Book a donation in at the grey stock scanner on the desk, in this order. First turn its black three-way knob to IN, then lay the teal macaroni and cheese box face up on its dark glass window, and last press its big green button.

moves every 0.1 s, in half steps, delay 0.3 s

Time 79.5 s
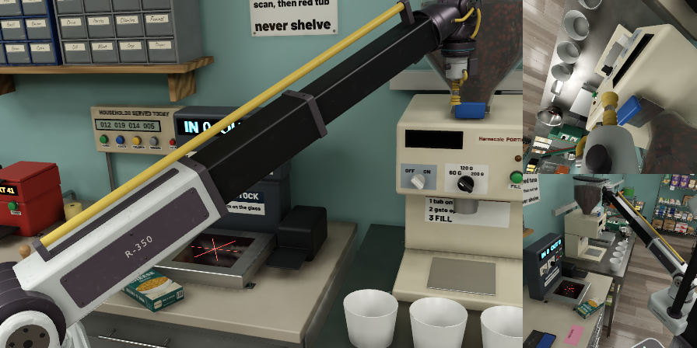C519 R596575548500600500459500591040e576536537

hold
R490502497503500499500
R473504496505500498500
R445508490509498496500
R418514486514498494500
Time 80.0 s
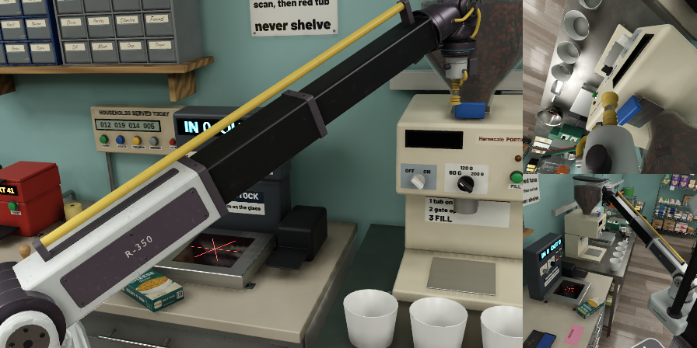C519 R596575548500600500459500591040e576536537

R399518488518498491500
R392522493518498491500
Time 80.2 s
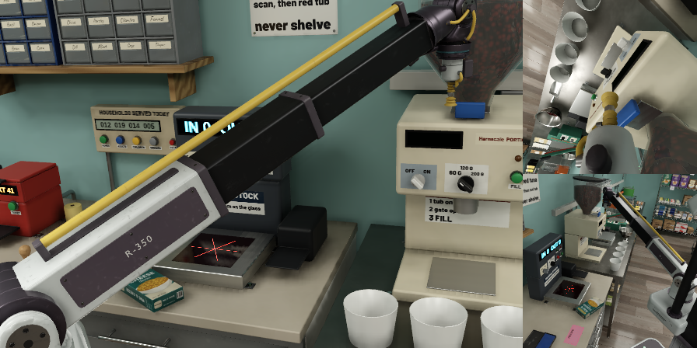C519 R592575548501600503458498591040e573536535

R391524499518498491500
R394526506520498492500
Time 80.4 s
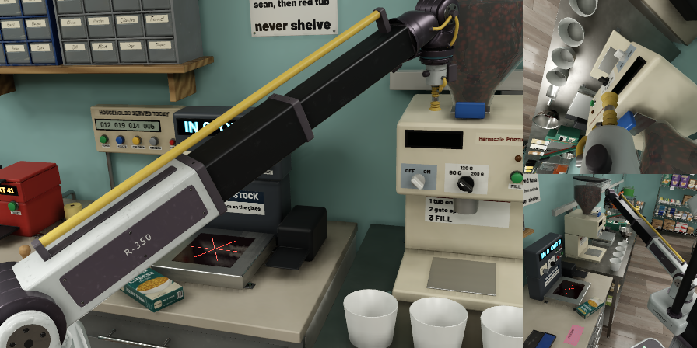C519 R583577546504600509458494590040e564538531

R394526515520496492500
R396528524520496492500
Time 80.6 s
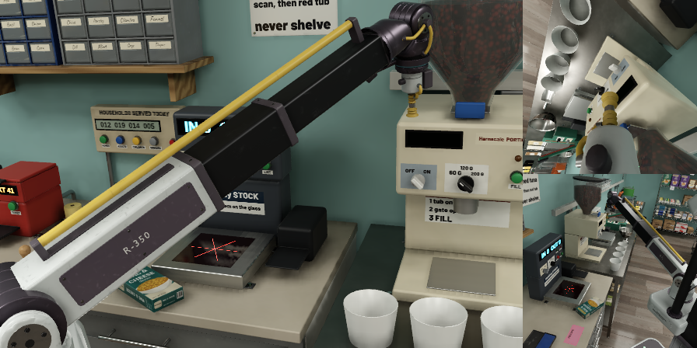C519 R571580546507599515456490589040e551541527

R398530534520498492500
R402530541520498492500
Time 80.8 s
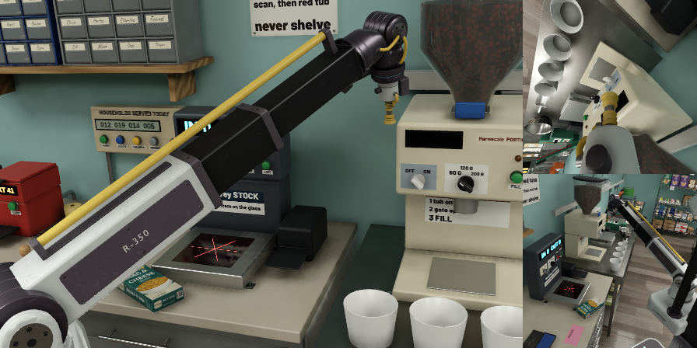C519 R559582547510597522455485588040e539545524

R407530548518496491500
R411532554518498491500
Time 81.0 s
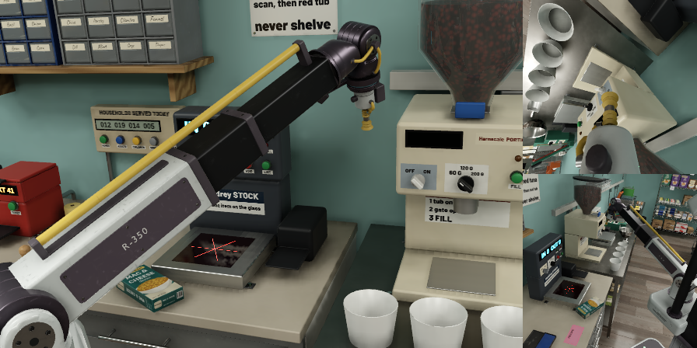C519 R548586550513595529453480586040e527549522

R414534560520498492500
R419534565520496492500
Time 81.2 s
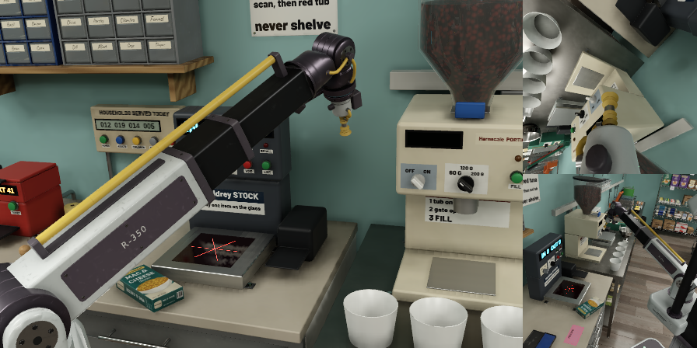C519 R538589554516592536452475584040e515553522

R421532568520496492500
R421532570520498492500
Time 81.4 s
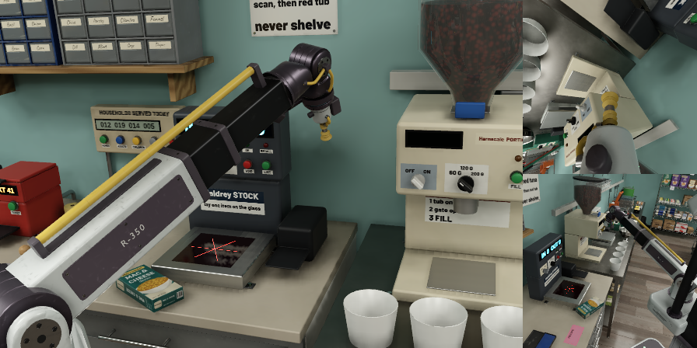C519 R528592561519589542451472582040e505558524

R421534568520498492500
R421534568520496492500
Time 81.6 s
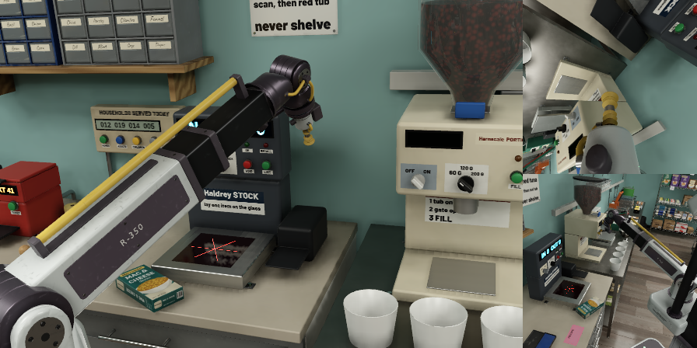C519 R520596568521585548448468579040e496563527

R421532568520496492500
R421532570520498492500
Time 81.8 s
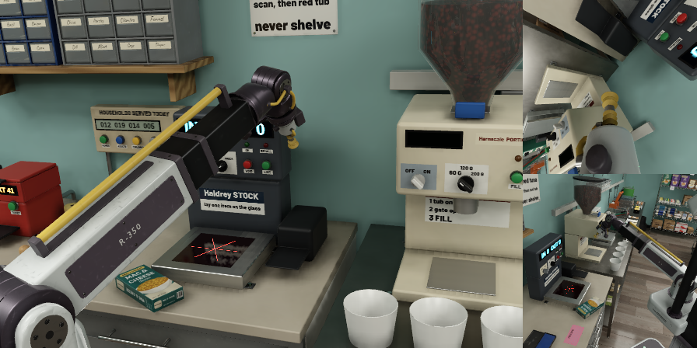C519 R511600575523581554447464577040e487568530

R421534570520498492500
R421534568520496492500
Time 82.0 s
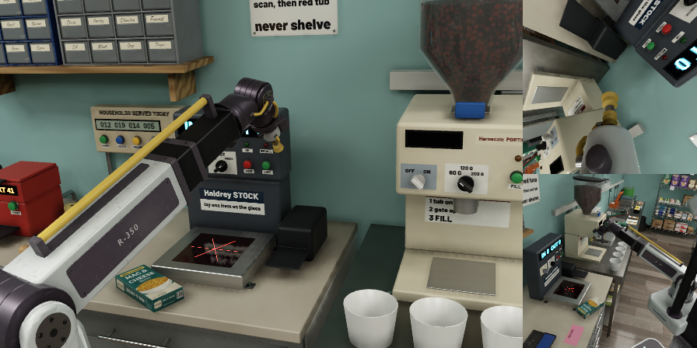C519 R503603583525576560445460573040e479573534

R421534568520496492500
R421532568518498491500
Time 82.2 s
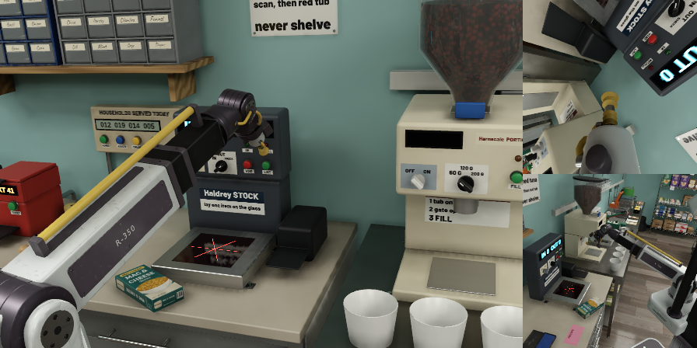C519 R494607590527570566443457570040e471578537

R421532568518498491500
R421532568520496492500
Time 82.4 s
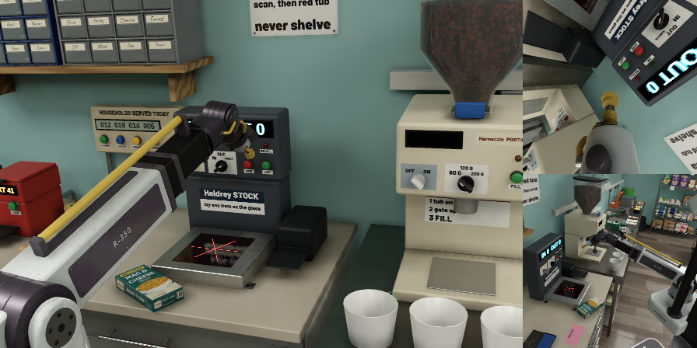C519 R486610598528565571441454566040e463584541

R423532569520496492500
R424532567518498491500
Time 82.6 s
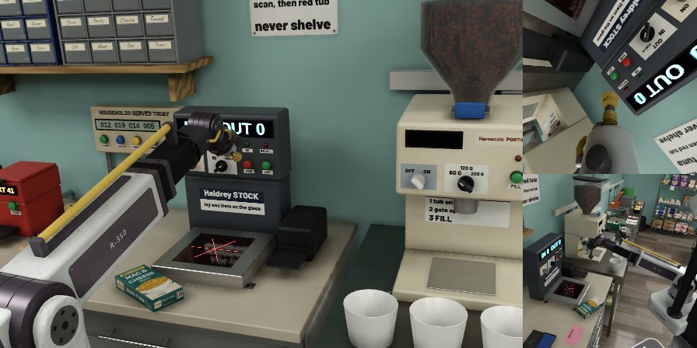C519 R477614605530559575439452563040e455589546

R437528556514498494500
R454520539511498496500
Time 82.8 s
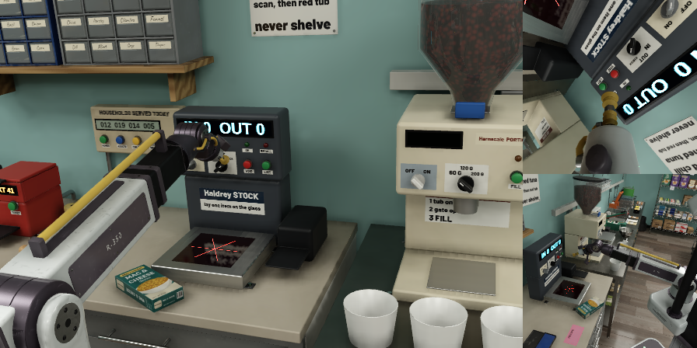C519 R469617613531552580436449558040e448595550

R476510522507498499500
R492504507503498499500
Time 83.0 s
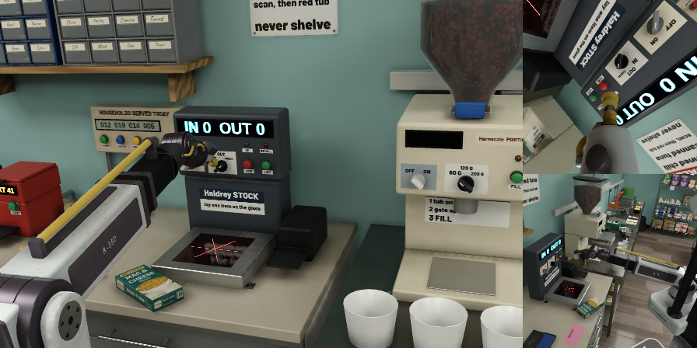C519 R461621620532546583434448555040e440600555

hold
hold
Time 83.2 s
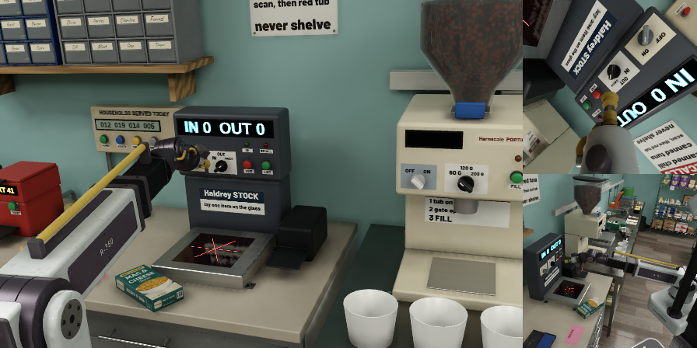C519 R457623624532543584433447552040e436604558

R508508506
R519518516
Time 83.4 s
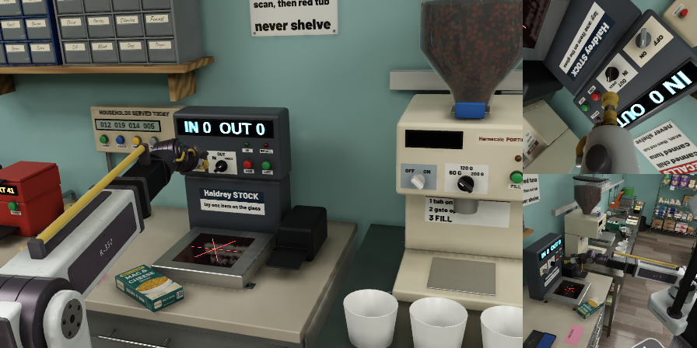C519 R456623624532542585433447552040e435605559

R530532529
R538540537
R540540540
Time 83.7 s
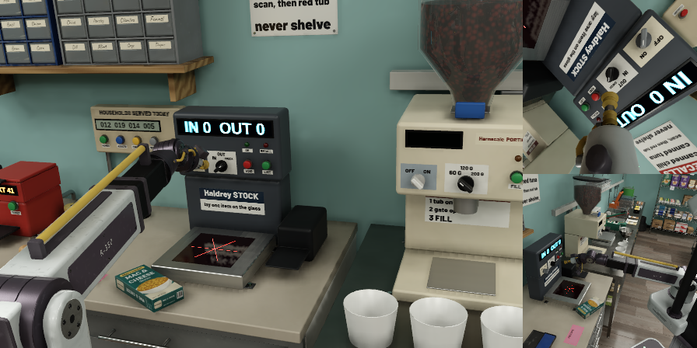C519 R457624624532542585433447552040e436605559

R536534540
R526522537
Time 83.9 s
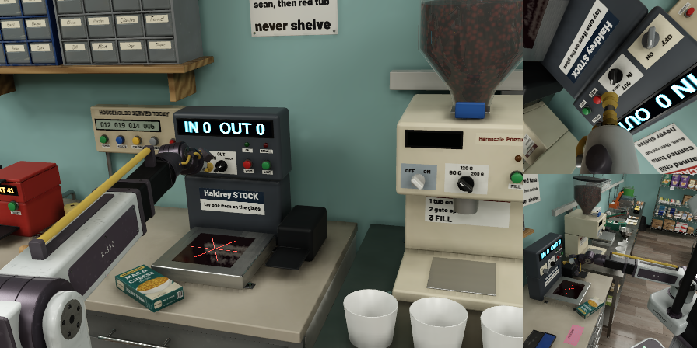C519 R460627627532542585433447551040e438608562

R519510534
R513500529
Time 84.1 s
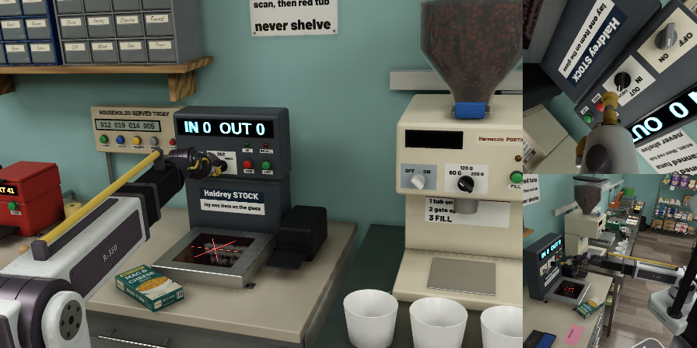C519 R464631632532542585433447552040e442612567

R508498524
R503494517
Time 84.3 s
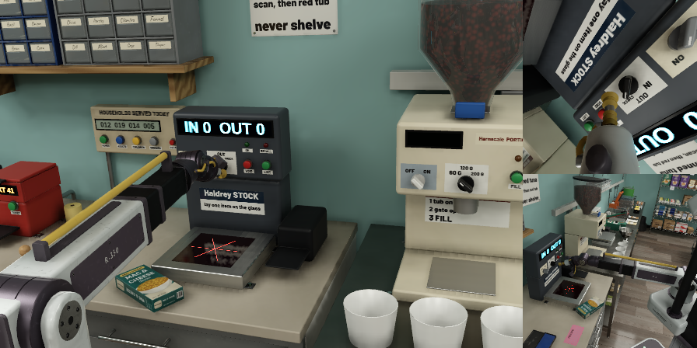C519 R467634636531542585433447551040e445614571

R498490508
R498486504
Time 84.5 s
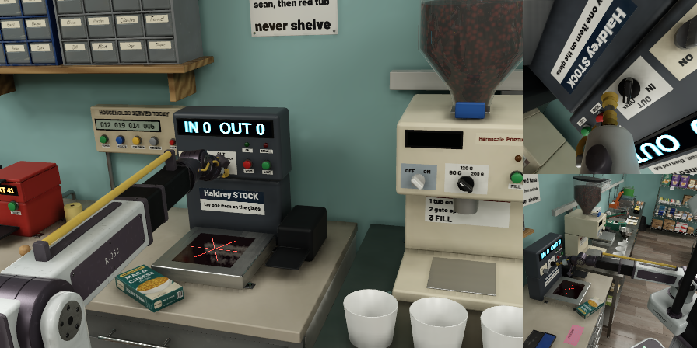C519 R469634639532542585433447552040e446614574

R499482502
R497480501
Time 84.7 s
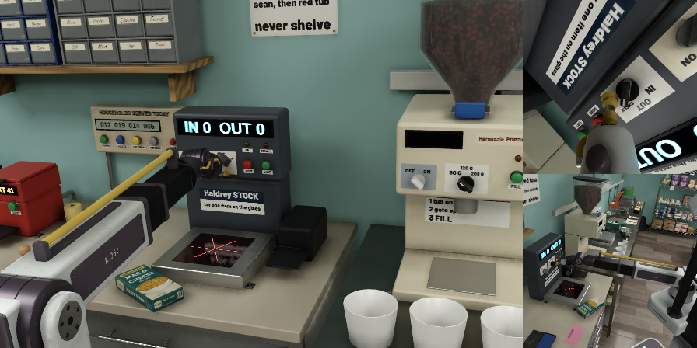C519 R469634641532542585433447552040e447614576

R493480501
R490482502
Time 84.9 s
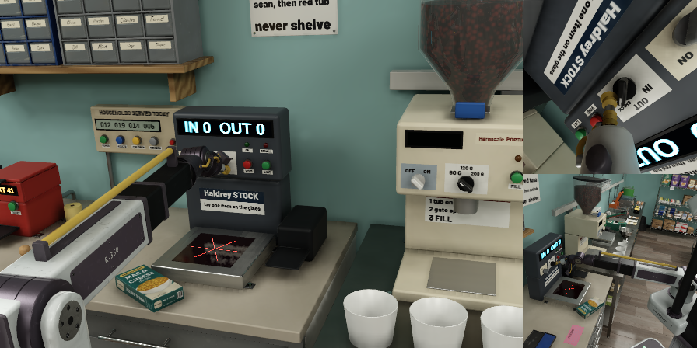C519 R469633642532543585433447552040e447613577

R489486504
R488488505
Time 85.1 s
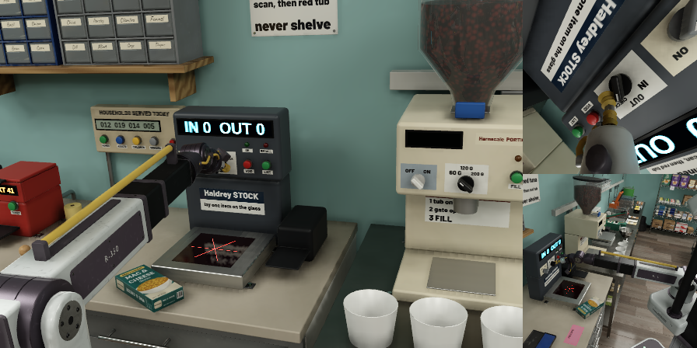C519 R469630642532542585433447552040e447611577

R486492506
R486494506
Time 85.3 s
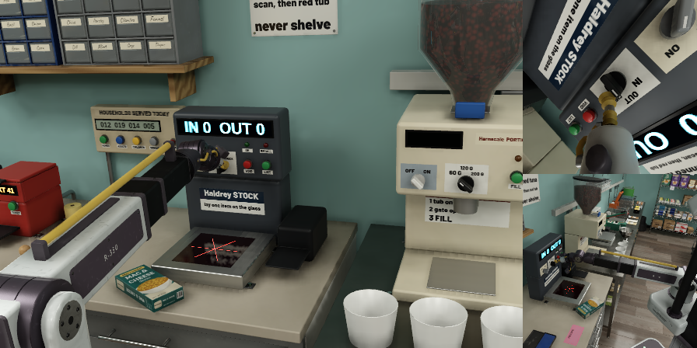C519 R468629642532542585433447552040e446609577

R487498505
hold
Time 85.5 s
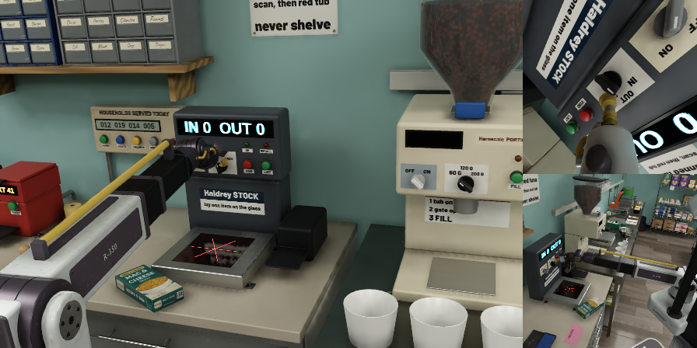C519 R467627642532542585433447552040e445608577

hold
R500500500
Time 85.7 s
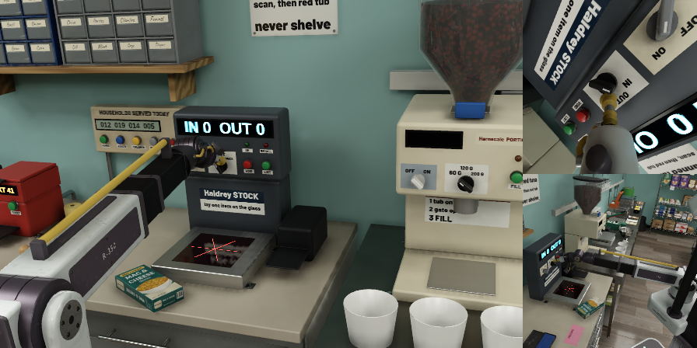C519 R465627643532542585433447552040e444608578

hold
R499498497
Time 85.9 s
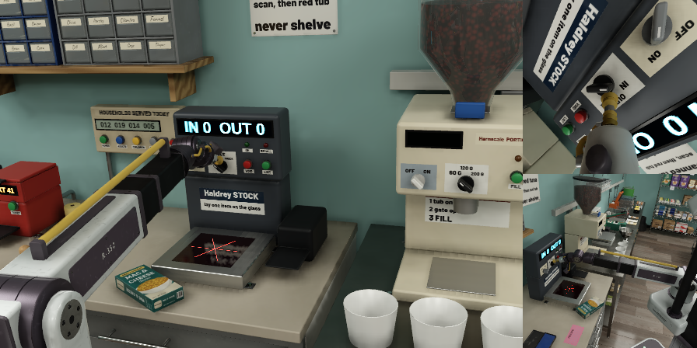C519 R464627643532542585433447552040e443608578

R496498485
R490498471
R483500449489500504500
R475506434479500507500
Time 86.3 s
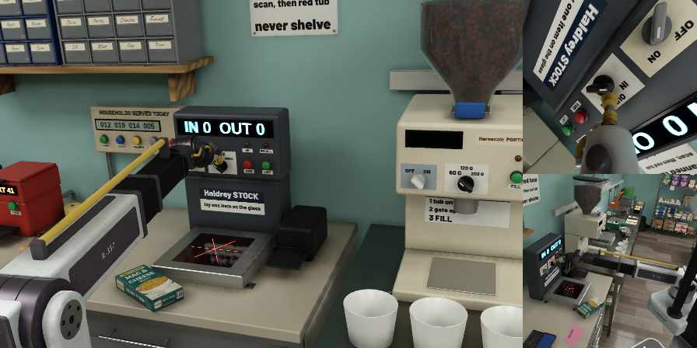C519 R464627643532542585433447552040e443607578

R464518429471500510500
R455532429467500513500
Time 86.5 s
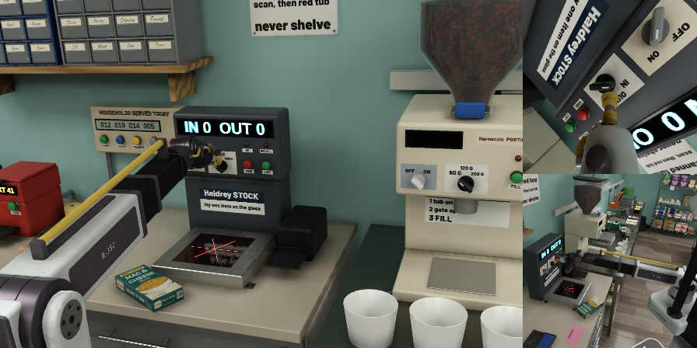C519 R463626640532542585433447552040e442607575

R449542432464500514500
R448546434464500514500
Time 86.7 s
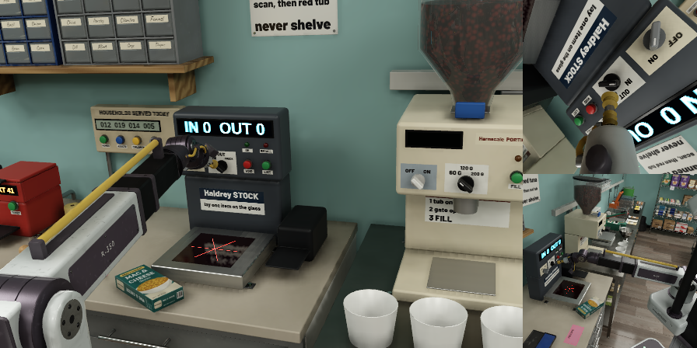C519 R461627634530550581434449555040e440605570

R449546437464500514500
R447546436464500514500
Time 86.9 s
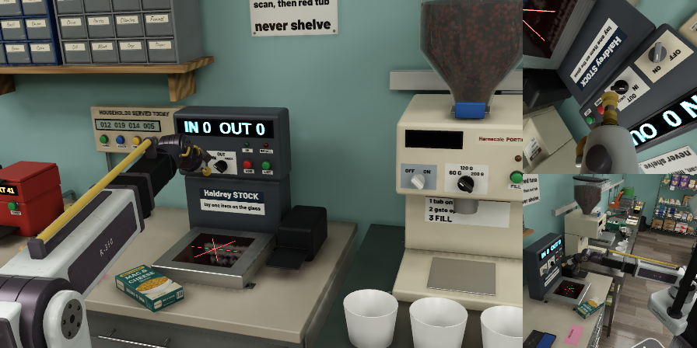C519 R456630626528560575437453561040e437603565

R446546438464500514500
R447548436464500514500
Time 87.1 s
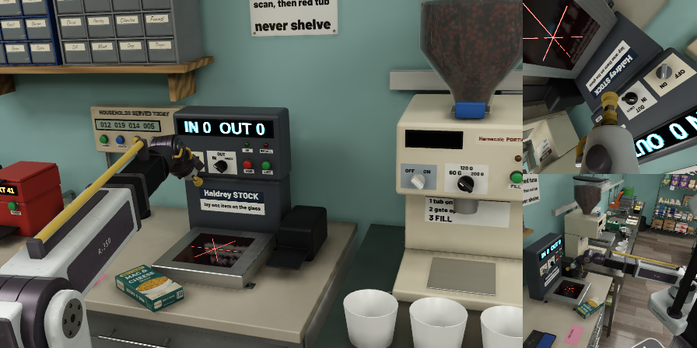C519 R450635619525571566439458567040e433603562

R450548435464500514500
R447546436464500514500
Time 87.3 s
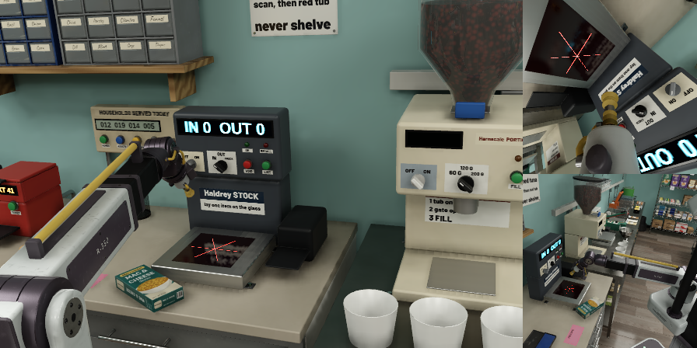C519 R445640612521580557441465572040e430604560

R447546436464500514500
R447548436464500514500
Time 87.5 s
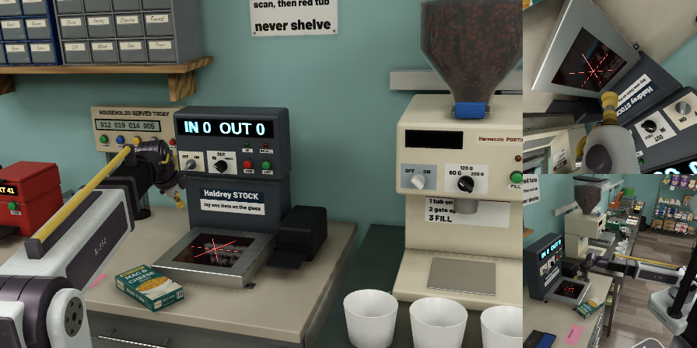C519 R439645605517587546442471576040e426605558

R447548436463500515500
R452544440464500514500
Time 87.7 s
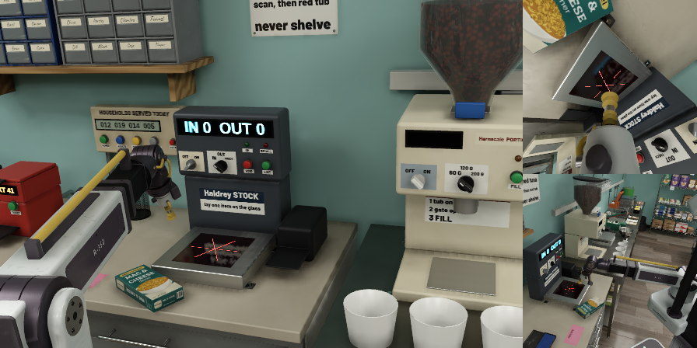C519 R433650598513593534443479580040e423607557

R463532453473500509500
R474522467481500506500
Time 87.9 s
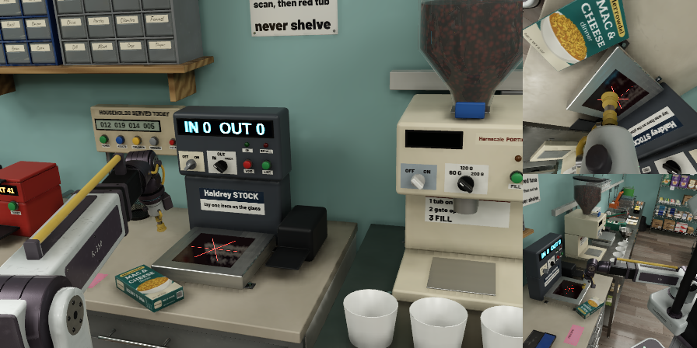C519 R428655591508597521444487582040e420610556

R487510485
R496504496
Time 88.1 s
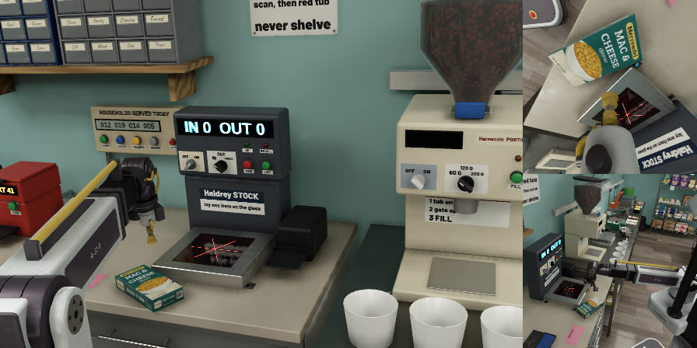C519 R422660585503600509445495583040e418613556

hold
hold
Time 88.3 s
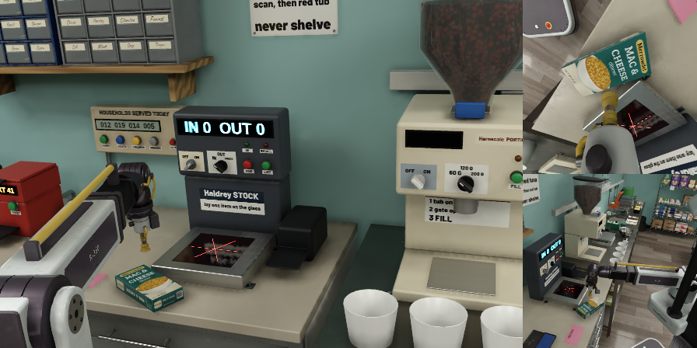C519 R419663581501600501445499583040e416615555

R502518501500500500460
R502542501
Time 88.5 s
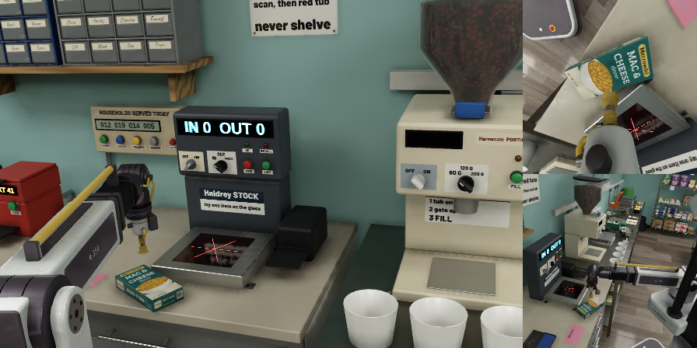C519 R419663580500600500445500583040e416615555

R502566501
R502578501
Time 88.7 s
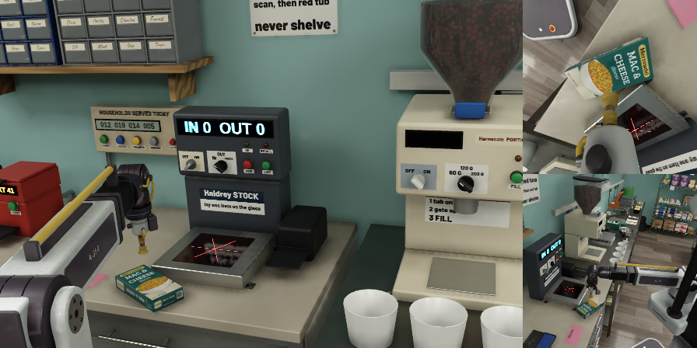C519 R418663580500600500445500583040e416615555

R502566501
R500544500
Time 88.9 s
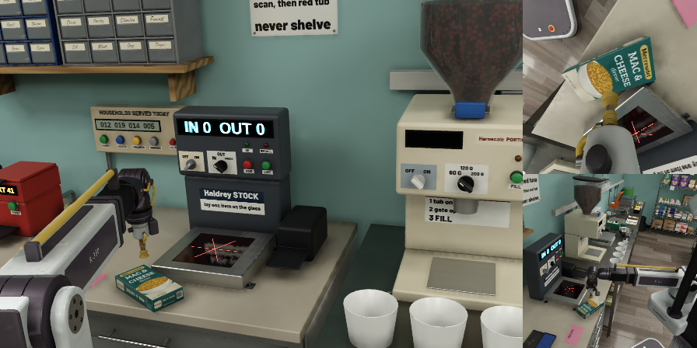C519 R419668580500600500445500583040e416619555

R500528500
R500520500
